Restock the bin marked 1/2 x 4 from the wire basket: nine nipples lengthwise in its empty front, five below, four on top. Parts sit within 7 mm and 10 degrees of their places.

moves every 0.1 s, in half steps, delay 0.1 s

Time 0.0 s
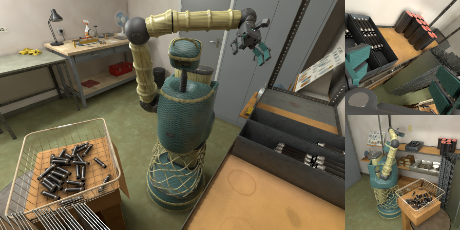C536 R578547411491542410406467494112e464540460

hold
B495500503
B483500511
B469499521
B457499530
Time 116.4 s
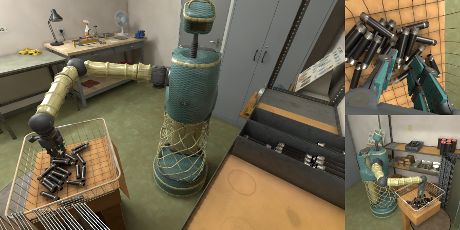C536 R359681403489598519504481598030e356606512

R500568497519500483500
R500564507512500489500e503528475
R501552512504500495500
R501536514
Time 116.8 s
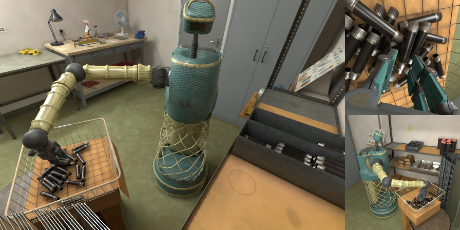C536 R359695403500595531501469595030e358610502

R502524509
R502518506
R502514506
R501508504
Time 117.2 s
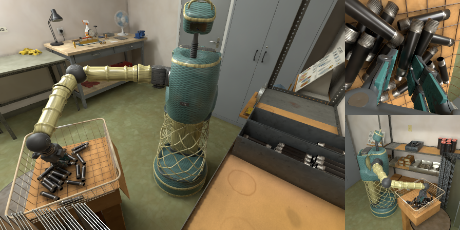C536 R359701404500595531501469595030e358613502

hold
hold
R500500500500500500470
hold
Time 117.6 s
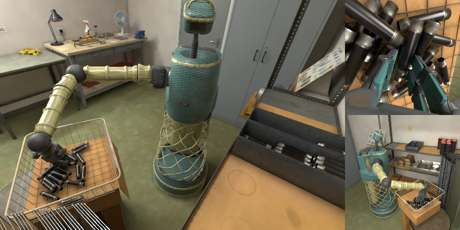C536 R359701405500595531501469595030e357613503

hold
hold
hold
hold
R502484496
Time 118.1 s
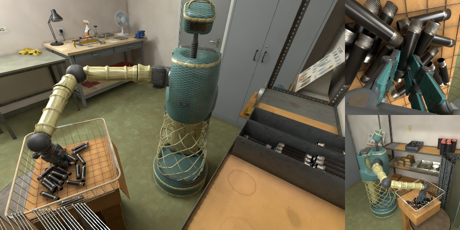C536 R359701405500595531501469595021e357613503

R503466490
R502446489491500504500
R502432489480498510500
R501424494472498513500
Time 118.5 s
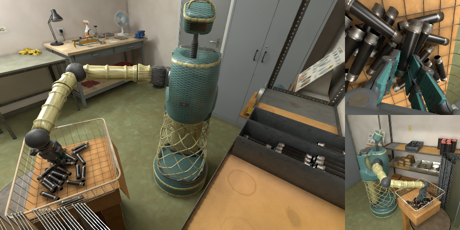C536 R359693403498597526501474597021e357611504

R500424497469498516500
R500426497467498515500
R503426498467496515500
R508424497467496515500
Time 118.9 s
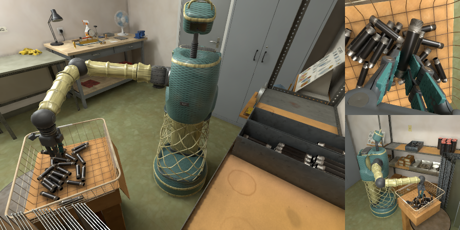C536 R359677402486599502501498600021e355608518

R514422495467494515500
R524422492468490517500
R537424489472486519500
R556426485477480520500e499504521
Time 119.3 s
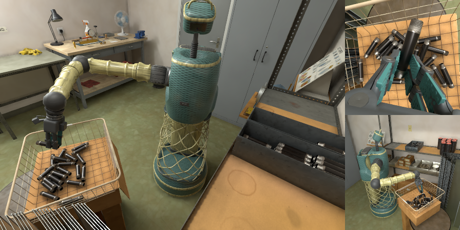C536 R363660401475594476493523597021e354608532

R574430479482476519500
R585436476485472519500
R591440474489470518500
R592442473492470516500
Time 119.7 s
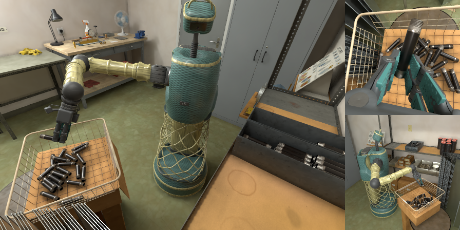C536 R379645396468585458471533590021e354607533

R593446474494470515500
R595448473494470515500
R598450473497468515500
R601452474500468513500
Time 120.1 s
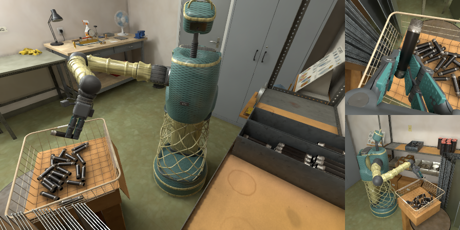C536 R400633391469579447447532579021e355600525

R601454474500468510500
R601458474500468510500e516466442
R601458474501468512500e518466438
R601462474503470510500
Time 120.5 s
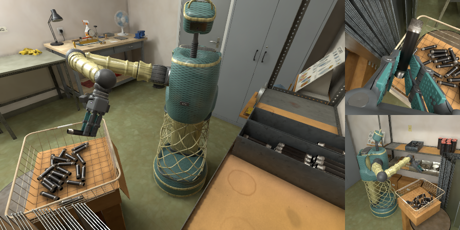C536 R419625386474577441429527566021e359592512

R602460472504470509500
R602460472503468510500
R602462472502468509500
R603462474502468509500e534462436
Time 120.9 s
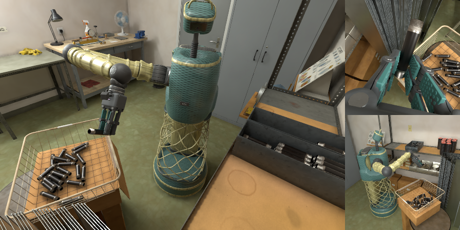C536 R442616380482577438414518548021e365581498

R602460475500468510500e539464435
R601462474500468510500e541464438
R602460472500468510500e546462438
R603462474500468510500e548462438
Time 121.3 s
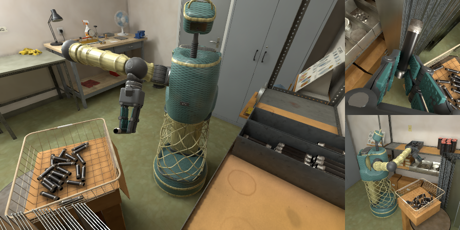C536 R467607373492576436403509523021e373573483

R602462475498470511500e551462441
R602462475498470511500e554466442
R601460474498468511500
R602460472497468510500
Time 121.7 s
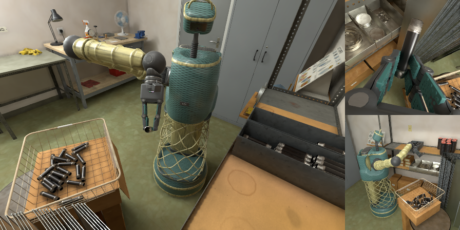C536 R489599368501576435400500499021e385564470

R602462472497468510500
R602464475498468511500
R602466475500468510500e565482443
R603468474501468512500e568486441
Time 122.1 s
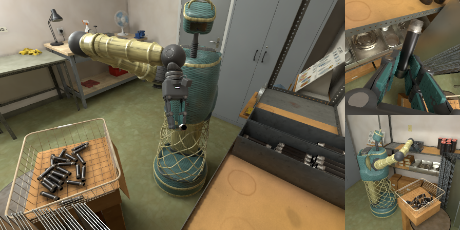C536 R512591362510577436403492475021e399557458

R605472473503468510500e575486443
R606474474504466512500e579488445
R605476476505466514500e583492444
R603478474507466512500
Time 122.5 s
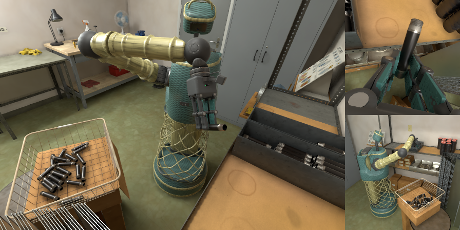C536 R532586357517580442412485454021e416554445

R602482475508468511500
R591484478507472510500
R577488482506476508500
R553492487505482506500
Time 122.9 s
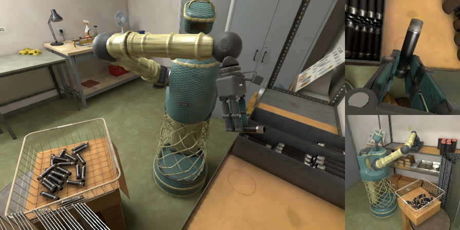C536 R556581351522586453429481432021e436552433

R534494492502488503500
R516496498
hold
hold
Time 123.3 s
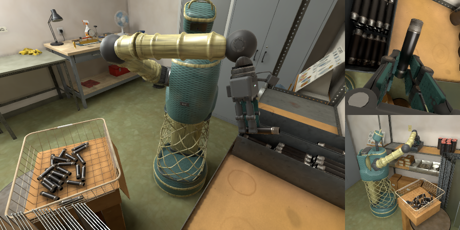C536 R563580349523587457435481427021e444553429

hold
hold
hold
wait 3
R504502505504500505500
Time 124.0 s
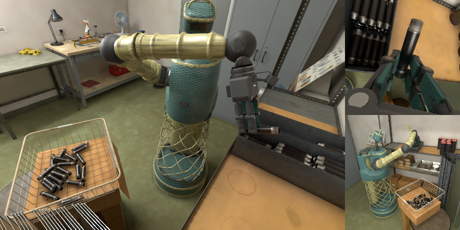C536 R563581349523587456435481427021e444553429

R508504511507500510500
R519508518511498514500
R525512523515498519500
R532516529518500524500
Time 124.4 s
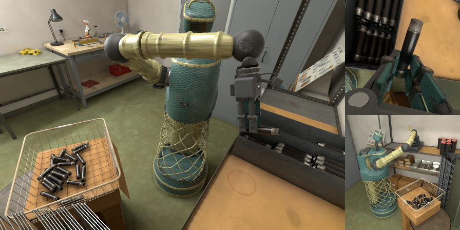C536 R565582352516591463437481425021e449551428

R534518532521500527500
R534524532522498529500
R531534527522498529500
R518552514513500523500
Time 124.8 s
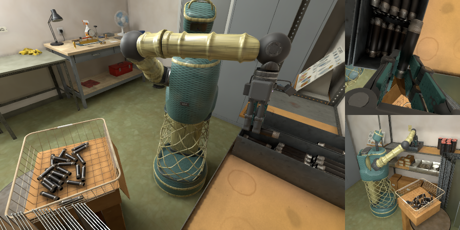C536 R571586358500597476441480422021e465548427

R506570501503500518500
R494568492497500512500
R491554492495500506500
R496538495
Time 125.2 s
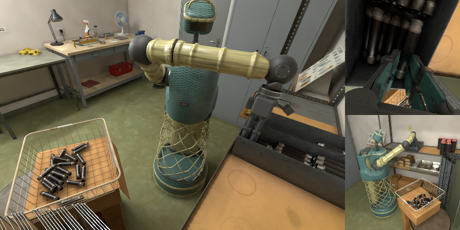C536 R573600359485597481444476421021e474550424

R499528498
R499522498
R500520500500500500510
R500510500500500500504
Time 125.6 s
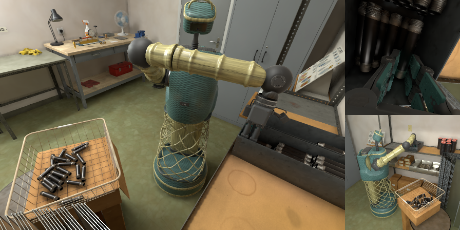C536 R573608358484597479444474421021e473553422

hold
hold
hold
R501500502
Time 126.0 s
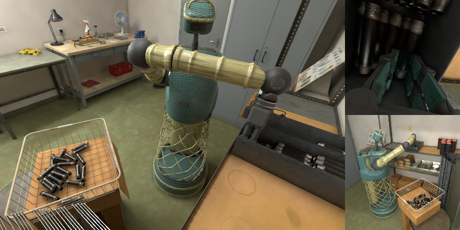C536 R573609358484597479444474421025e473553422

hold
hold
R502484503
R504466505
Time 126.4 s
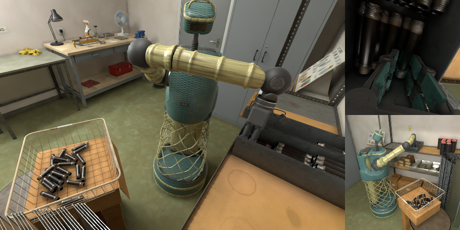C536 R573608358484597479444474421025e473553422

R506444511503500498500
R507428515508500491500e498488507
R496420518510500480500e471496505
R482424516508498471500
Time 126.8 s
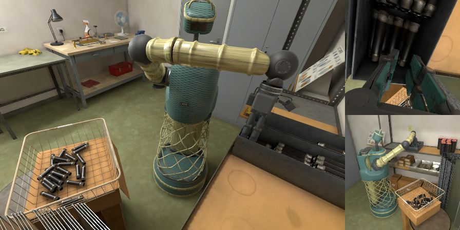C536 R574595361489598483443480420025e474550424

R462440516503500468500
R449460516496504465500
R438480517489512468500
R429496516482518476540
